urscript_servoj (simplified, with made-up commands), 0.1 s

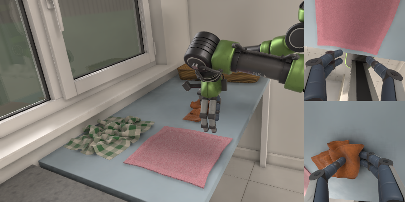R joints 17 5 78 56 -83 85, 510 -217 803, 9 25 -96, -33 -91 -27, 31, tips 0 -29 145, 12 18 147, -12 20 146. L joints 0 -17 120 40 -97 102, 351 149 897, 0 0 -100, 8 -100 0, 56, tips 0 37 146, 12 -36 146, -12 -36 147. Torso joints 709. Base. Camera 126 782 1231, 53 -77 -35, -84 -53 -12
right: servoj([0.2913, 0.0796, 1.3631, 0.9751, -1.4503, 1.4914])
right: rq_move(191)
right: set_thumb([0.000, -0.029, 0.145])
right: set_index([0.012, 0.018, 0.147])
right: set_middle([-0.012, 0.020, 0.146])
left: servoj([-0.0073, -0.3039, 2.0971, 0.6981, -1.6903, 1.7784])
left: rq_move(143)
left: set_thumb([0.000, 0.037, 0.146])
left: set_index([0.012, -0.036, 0.146])
left: set_middle([-0.012, -0.036, 0.147])
set_torso([0.709])
set_base([0.000, 0.000, 0.0000])

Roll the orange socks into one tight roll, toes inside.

right: servoj([0.2805, 0.0836, 1.3517, 0.9696, -1.4382, 1.4930])
right: rq_move(199)
right: set_thumb([0.000, -0.030, 0.146])
right: set_index([0.012, 0.013, 0.147])
right: set_middle([-0.012, 0.016, 0.147])
left: servoj([-0.0074, -0.3028, 2.0966, 0.6981, -1.6910, 1.7791])
left: rq_move(142)
set_base([0.000, 0.000, 0.0002])
